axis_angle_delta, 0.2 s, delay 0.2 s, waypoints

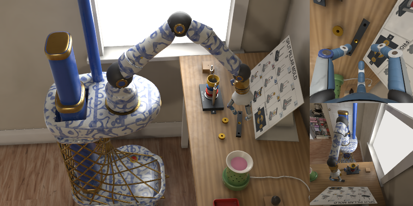R 596 -55 89, 16 -2 -99, 96 -22 16, 54, tips 0 -35 147, 30 18 146, -30 17 147. Base. Camera 179 -1242 1537, 1 66 -75, 100 -4 -2

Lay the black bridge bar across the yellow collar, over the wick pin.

position: 0.0 -0.2 -5.1; rotation: 0.08 0.99 0.07 6.7; thumb: 0.0 -0.1 0.0; index: 0.0 0.0 0.0; middle: 0.1 0.0 0.0
base: 0.0 0.0 0.0
